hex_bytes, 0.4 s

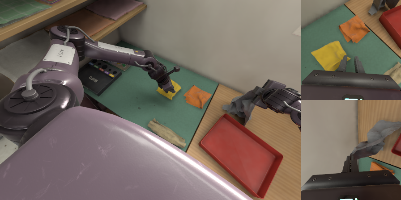R 522 481 336, 41 63 66, -34 77 -54, 2. L 136 607 433, 52 85 10, 18 0 -98, 22. Base. Head 35 59. Camera 747, 0 86 51, 100 0 0

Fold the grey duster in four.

7646435C99556D171EFFF803802802800800800CBF800800800800800
